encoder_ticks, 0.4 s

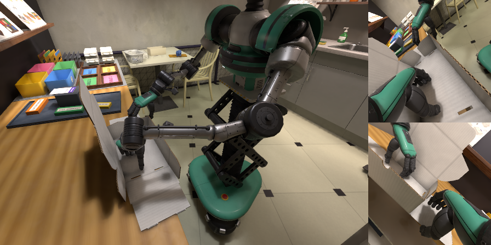R joints 31 26 -49 108 6 -61 38, 511 -16 857, 25 7 -97, 91 33 26, 57, tips 15 11 124, 21 83 125, 4 82 125, -13 83 122, -28 85 110. L joints 48 32 -35 66 79 -79 -69, 557 196 837, 2 0 -100, -17 99 -1, 66, tips 15 -6 124, 21 -87 125, 3 -88 125, -13 -88 122, -27 -90 109. Torso joints 279. Base. Camera 543 657 1291, -27 -78 -57, -94 33 0
2396,2344,1487,3281,2119,1349,2482,57,15,11,124,21,83,125,4,82,125,-13,83,122,-28,85,110,2599,2409,1649,2804,2951,1153,1259,66,15,-6,124,21,-87,125,3,-88,125,-13,-88,122,-27,-90,109,279,0,0,2048

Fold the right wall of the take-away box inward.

2524,2292,1558,3050,2486,1353,2337,44,15,23,124,21,76,125,4,79,125,-13,79,122,-28,80,109,2592,2399,1643,2777,2947,1164,1249,51,20,-17,125,22,-87,125,3,-88,126,-13,-88,121,-27,-91,109,278,0,0,2048
